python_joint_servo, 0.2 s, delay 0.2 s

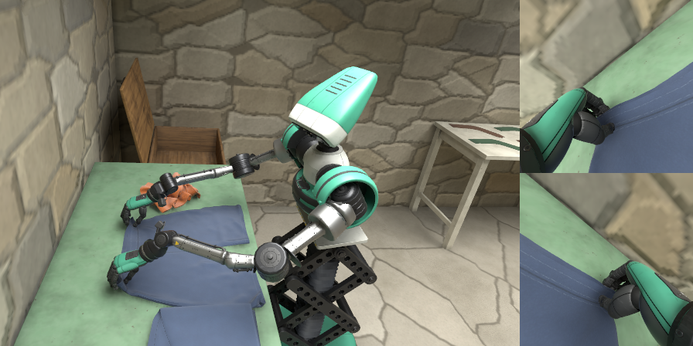R joints 59 22 -49 65 22 -52 37, 714 -154 818, 18 1 -98, 98 0 18, 7, tips 15 38 122, 22 59 126, 4 61 126, -14 61 122, -30 64 110. L joints 64 24 -60 64 27 -50 43, 717 152 821, 18 0 -98, -98 0 -18, 7, tips 16 -37 123, 22 -59 126, 4 -59 125, -13 -62 123, -29 -62 110. Torso joints 238. Base. Camera 562 1128 1750, -22 -86 -47, -98 19 11
right.servo_j([1.023, 0.378, -0.860, 1.127, 0.386, -0.910, 0.645])
right.gripper.move(0.007)
right.move_thumb(0.015, 0.038, 0.122)
right.move_index(0.022, 0.059, 0.126)
right.move_middle(0.004, 0.061, 0.126)
right.move_ring(-0.014, 0.061, 0.122)
right.move_little(-0.030, 0.064, 0.110)
left.servo_j([1.119, 0.422, -1.039, 1.111, 0.465, -0.875, 0.745])
left.gripper.move(0.007)
left.move_thumb(0.016, -0.037, 0.123)
left.move_index(0.022, -0.059, 0.126)
left.move_middle(0.004, -0.059, 0.125)
left.move_ring(-0.013, -0.062, 0.123)
left.move_little(-0.029, -0.062, 0.110)
torso.move(0.238)
base.move(0.000, 0.000, 0.000)

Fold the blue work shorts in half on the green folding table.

right.servo_j([1.024, 0.377, -0.860, 1.123, 0.385, -0.907, 0.645])
right.gripper.move(0.046)
right.move_thumb(0.015, 0.012, 0.123)
right.move_index(0.021, 0.073, 0.126)
right.move_middle(0.004, 0.073, 0.125)
right.move_ring(-0.012, 0.073, 0.122)
right.move_little(-0.028, 0.075, 0.109)
left.servo_j([1.120, 0.420, -1.039, 1.106, 0.465, -0.872, 0.744])
left.gripper.move(0.039)
left.move_thumb(0.015, -0.020, 0.125)
left.move_index(0.021, -0.074, 0.125)
left.move_middle(0.004, -0.073, 0.125)
left.move_ring(-0.012, -0.073, 0.122)
left.move_little(-0.027, -0.075, 0.109)
